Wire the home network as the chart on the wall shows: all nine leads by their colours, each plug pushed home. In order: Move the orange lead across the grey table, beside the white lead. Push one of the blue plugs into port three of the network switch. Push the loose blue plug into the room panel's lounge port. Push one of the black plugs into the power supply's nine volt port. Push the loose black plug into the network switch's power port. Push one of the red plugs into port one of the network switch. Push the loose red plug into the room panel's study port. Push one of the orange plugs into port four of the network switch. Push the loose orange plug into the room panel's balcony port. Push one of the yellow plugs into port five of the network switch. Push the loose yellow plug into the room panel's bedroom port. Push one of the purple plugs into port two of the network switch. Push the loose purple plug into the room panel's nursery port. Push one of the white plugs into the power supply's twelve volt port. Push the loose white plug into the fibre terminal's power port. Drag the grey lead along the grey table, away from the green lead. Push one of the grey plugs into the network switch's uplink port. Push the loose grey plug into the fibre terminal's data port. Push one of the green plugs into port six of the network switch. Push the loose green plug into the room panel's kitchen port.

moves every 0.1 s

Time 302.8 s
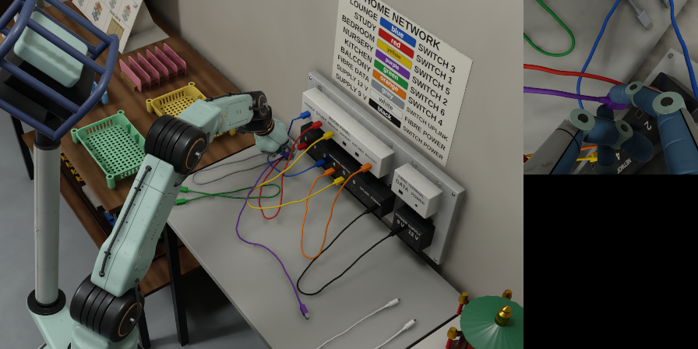C544 R516835613538589526573454550020t500528602i513500643m488500643e454747525

R535511498500500499500
R524507498
R512503499
hold
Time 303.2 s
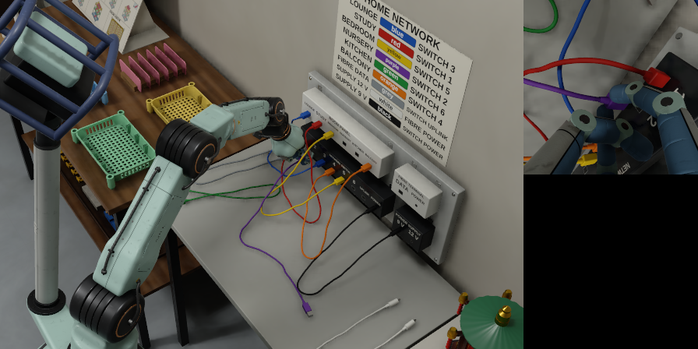C544 R525838613539589526573454551020t500528602i513500643m488500643e459752528

hold
R500500500
hold
hold
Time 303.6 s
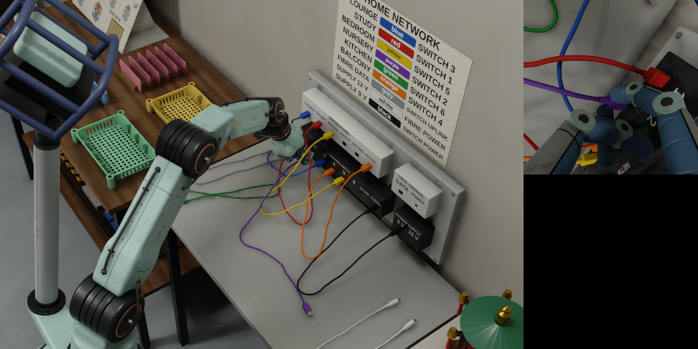C544 R525838613539588526573453550020t500528602i513500643m488500643e459752528

hold
hold
hold
hold
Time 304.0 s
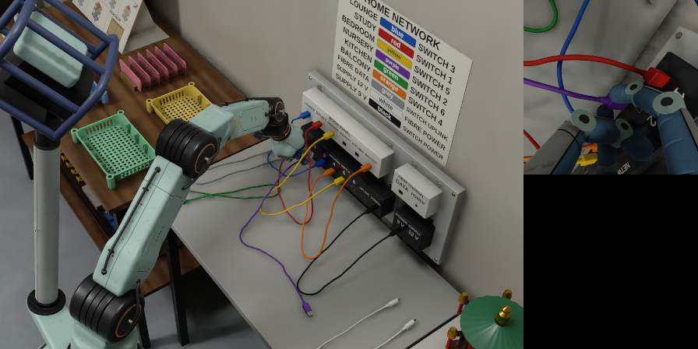C544 R525838613539588526573453550020t500528602i513500643m488500643e459752528

hold
hold
hold
hold
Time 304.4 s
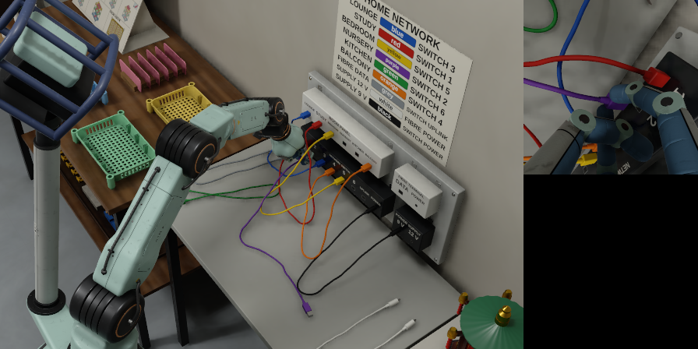C544 R525838613539588526573453550020t500528602i513500643m488500643e459752528

hold
R501499501
R503498502500500501500
R504498502499500501500
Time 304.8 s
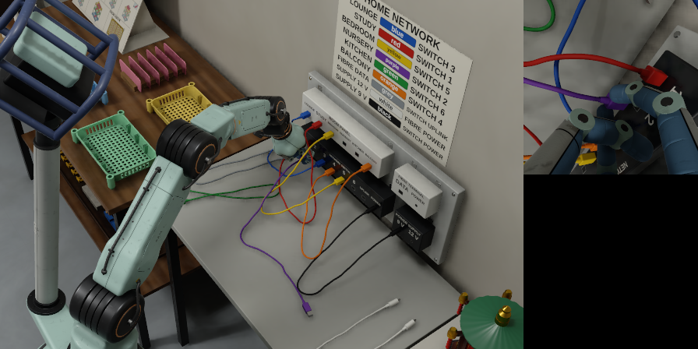C544 R526837613538589526573454551020t500528602i513500643m488500643e459752528

R503498503499500501500
R503498503
R504499503
R505500503
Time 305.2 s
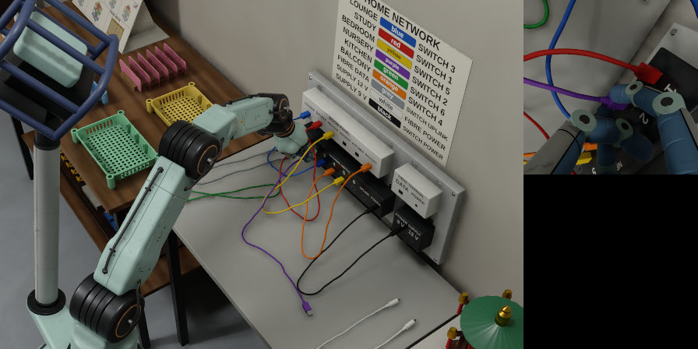C544 R527837615538589525573455551020t500528602i513500643m488500643e460754529

R504500503
R503500502502500496500
R501499501505500492500
R500499500506500490500
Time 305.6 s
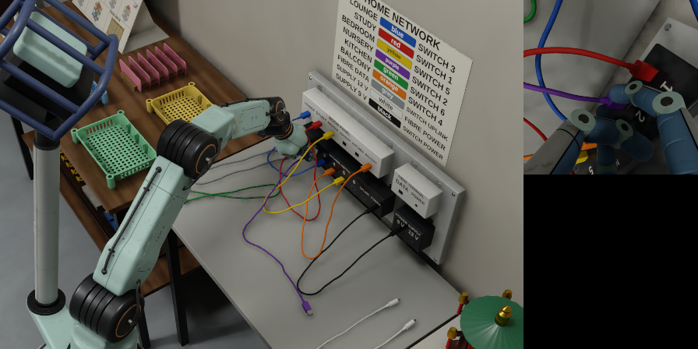C544 R528836615543586529570448549020t500528602i513500643m488499643e459753528

R501500501507500490500
R500501501507499490500
R500501501507499490500
R502501502505500494500
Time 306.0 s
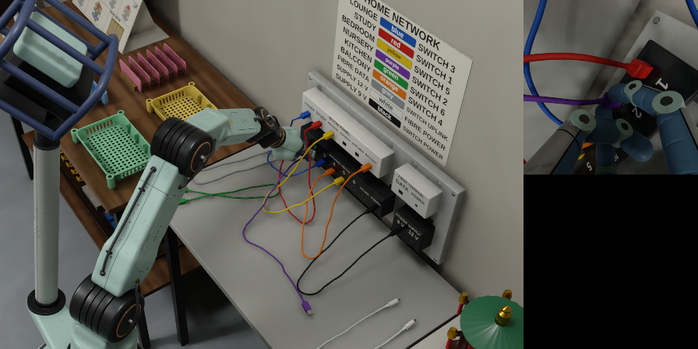C544 R528836616556574538560433543020t500528602i513499643m488498642e457749526

R504500503502500498500
R505500504
R505500504
R506500504
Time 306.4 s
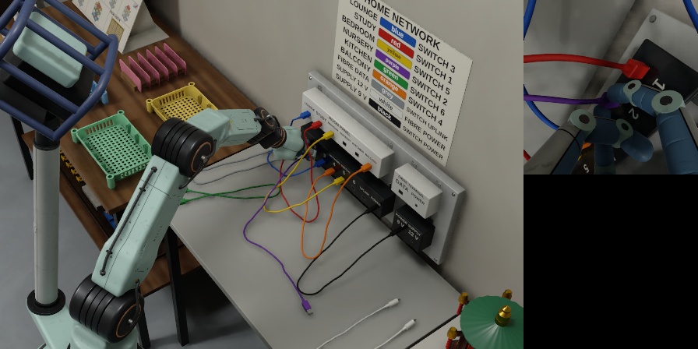C544 R530836617556573538560432542020t500528602i513497642m488496641e457750527

R507500504
R508500504
R508500505
R508501506
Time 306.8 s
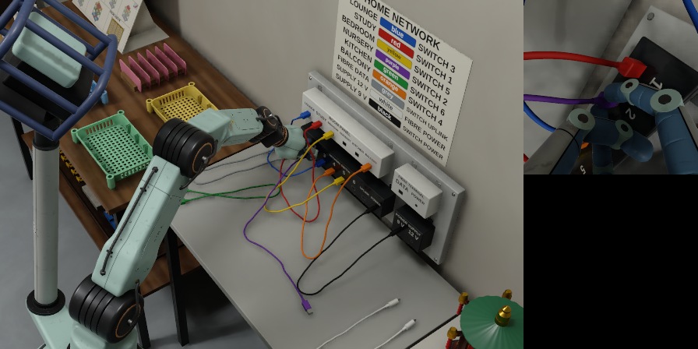C544 R531836618556573538560432542022t500528602i512494640m488493640e458751527

R509501506
R508501505
R509501506
R501501501500500500500
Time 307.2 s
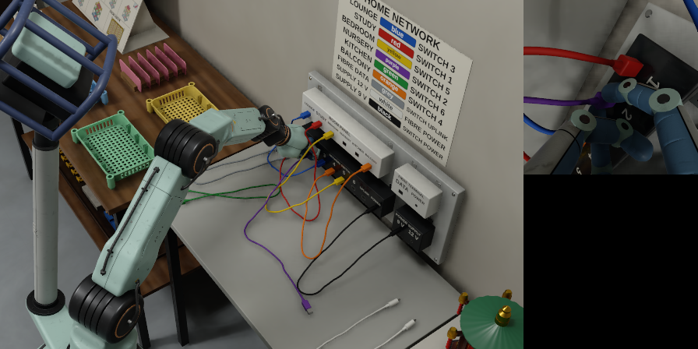C544 R532836618556573538560432542023t500528602i512492639m487492639e459752528

hold
hold
hold
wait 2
R502501501
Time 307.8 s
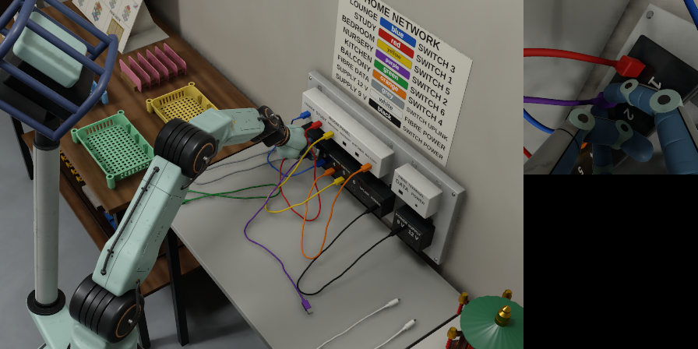C544 R532836618556573538560432542022t500528602i512494641m487493640e458752528

R497501498
R493502495
R494501496
hold
